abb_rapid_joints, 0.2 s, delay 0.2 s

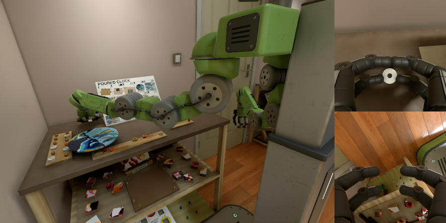R joints 37 -31 78 64 124 144 -63, 369 -414 699, 0 0 -100, -86 51 0, 30, tips 18 -23 131, 18 23 131, -18 23 131, -18 -23 131. L joints 34 61 19 17 54 -73 62, 790 520 872, 74 -10 -67, -14 -99 0, 0, tips 18 7 124, 18 -5 123, -18 -18 130, -18 17 130. Torso joints 522. Base. Camera -230 537 1211, 81 -47 -34, -51 -86 -5
T_ROB_R: MoveAbsJ [37.3,-31.1,78.0,64.0,123.5,143.7,-63.5], vmax, fine, tool0;
T_ROB_R: g_MoveTo 29.9;
T_ROB_R: Set_thumb [18.4,-22.9,130.7];
T_ROB_R: Set_index [18.4,23.0,130.5];
T_ROB_R: Set_middle [-18.4,22.9,130.5];
T_ROB_R: Set_ring [-18.4,-22.8,130.7];
T_ROB_L: MoveAbsJ [33.7,61.4,19.3,16.9,54.4,-73.2,62.2], vmax, fine, tool0;
T_ROB_L: g_MoveTo 0.0;
T_ROB_L: Set_thumb [18.4,7.1,124.0];
T_ROB_L: Set_index [18.4,-5.1,123.4];
T_ROB_L: Set_middle [-18.4,-18.0,129.9];
T_ROB_L: Set_ring [-18.4,17.5,129.5];
Set_torso [522.1];
Set_base [0.0,0.0,0.0];

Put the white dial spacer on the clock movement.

T_ROB_R: MoveAbsJ [37.3,-31.0,77.9,64.0,123.6,143.6,-63.4], vmax, fine, tool0;
T_ROB_R: Set_thumb [18.4,-22.8,130.7];
T_ROB_R: Set_index [18.4,23.1,130.2];
T_ROB_R: Set_middle [-18.4,23.0,130.3];
T_ROB_R: Set_ring [-18.4,-22.3,130.9];
T_ROB_L: MoveAbsJ [39.4,52.9,33.2,18.5,59.8,-84.3,65.4], vmax, fine, tool0;
T_ROB_L: g_MoveTo 3.7;
T_ROB_L: Set_thumb [18.4,13.1,128.1];
T_ROB_L: Set_index [18.4,-11.6,127.1];
T_ROB_L: Set_middle [-18.4,-10.0,125.9];
T_ROB_L: Set_ring [-18.4,10.5,126.0];
